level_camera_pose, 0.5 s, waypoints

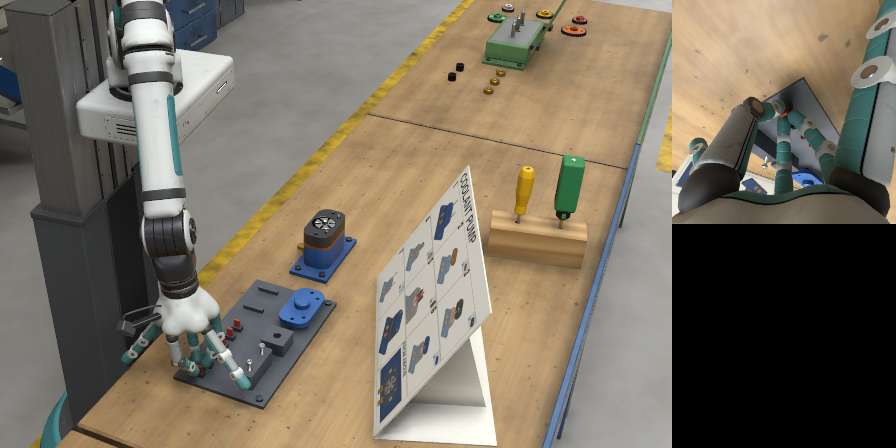R -205 984 1077, 12 99 -6, 39 0 92, 9, tips 0 -12 147, 112 -36 130, 8 11 147, -8 10 147, -112 -37 130. Base. Camera 1020, 1 55 84, 100 -3 0
R449746519512599494539500592009t500500500i500500500m500500500r500500500l500500500 B500500500

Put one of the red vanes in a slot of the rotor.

R449745519512599494540500592000t500506496i498500502m497495496r504496497l501501501
